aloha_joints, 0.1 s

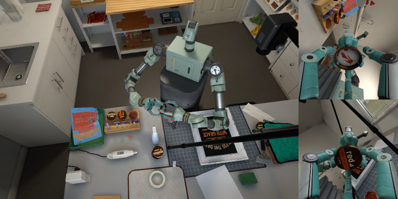R joints 36 32 -40 110 -57 46 -99, 441 19 240, 0 97 24, 28 23 -93, 65, tips 0 -39 146, 35 21 146, -35 20 146. L joints 42 31 -22 116 -101 84 -12, 441 33 244, 1 -97 -24, 69 -17 70, 83, tips 0 50 147, 43 -25 147, -43 -24 147. Torso joints 264. Base. Camera 945 308 1280, -43 -33 -84, -52 85 -7
[0.727, 0.542, -0.385, 2.021, -1.758, 1.461, -0.206, 0.58, 0.000, 0.050, 0.147, 0.043, -0.025, 0.147, -0.043, -0.024, 0.147, 0.635, 0.560, -0.706, 1.912, -1.002, 0.810, -1.734, 0.46, 0.000, -0.039, 0.146, 0.035, 0.021, 0.146, -0.035, 0.020, 0.146, 0.264, 0.000, 0.000, 0.000]

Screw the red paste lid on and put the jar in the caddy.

[0.723, 0.573, -0.360, 2.016, -1.723, 1.477, -0.230, 0.59, 0.000, 0.049, 0.147, 0.043, -0.024, 0.146, -0.043, -0.025, 0.147, 0.635, 0.560, -0.707, 1.912, -1.002, 0.809, -1.733, 0.35, 0.000, -0.014, 0.138, 0.002, 0.001, 0.131, -0.002, 0.002, 0.132, 0.264, 0.000, 0.000, 0.000]
